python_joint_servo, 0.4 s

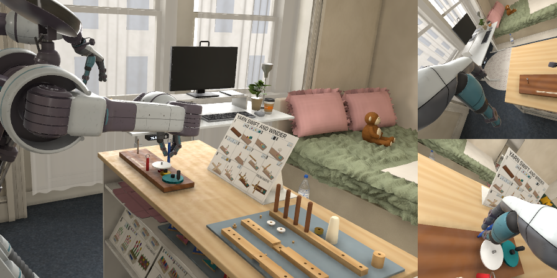R joints 103 -6 -96 82 46 -100 110, 687 274 98, 2 -5 -100, 92 -39 3, 1, tips 21 47 153, 34 68 154, 9 70 155. L joints 71 119 -40 130 80 -67 61, 453 576 382, 0 0 -100, -82 -57 0, 119, tips 21 14 152, 30 -130 154, 6 -130 154. Torso joints 486. Base. Camera -233 -1396 755, 54 79 -29, 84 -54 7
right.servo_j([1.795, -0.102, -1.678, 1.428, 0.801, -1.740, 1.912])
right.gripper.move(0.001)
right.move_thumb(0.021, 0.047, 0.153)
right.move_index(0.034, 0.068, 0.154)
right.move_middle(0.009, 0.070, 0.155)
left.servo_j([1.236, 2.074, -0.694, 2.270, 1.404, -1.167, 1.069])
left.gripper.move(0.119)
left.move_thumb(0.021, 0.014, 0.152)
left.move_index(0.030, -0.130, 0.154)
left.move_middle(0.006, -0.130, 0.154)
torso.move(0.486)
base.move(0.000, 0.000, 0.000)

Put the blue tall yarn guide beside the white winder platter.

right.servo_j([1.787, -0.103, -1.682, 1.422, 0.795, -1.734, 1.913])
right.gripper.move(0.000)
right.move_thumb(0.021, 0.052, 0.152)
right.move_index(0.034, 0.066, 0.154)
right.move_middle(0.008, 0.067, 0.153)
left.servo_j([1.235, 2.072, -0.693, 2.268, 1.403, -1.168, 1.069])
